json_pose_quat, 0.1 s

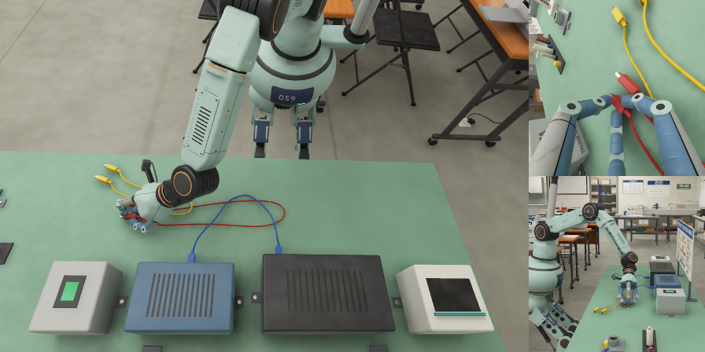R 500 -439 22, 1 -73 -68, -2 68 -73, 16, tips 0 -17 145, 14 8 145, -14 7 145. Base. Camera 806 -148 713, -53 6 -85, 2 100 6
{"arm": {"position": [0.500, -0.439, 0.022], "rotation": [0.000, -0.013, 0.917, -0.399], "gripper": 0.016, "thumb": [0.000, -0.017, 0.145], "index": [0.014, 0.008, 0.145], "middle": [-0.014, 0.007, 0.145]}, "base": [0.000, 0.000, 0.000]}

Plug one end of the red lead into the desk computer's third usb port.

{"arm": {"position": [0.500, -0.439, 0.020], "gripper": 0.011, "thumb": [0.000, -0.014, 0.145], "index": [0.011, 0.007, 0.144], "middle": [-0.011, 0.007, 0.144]}}
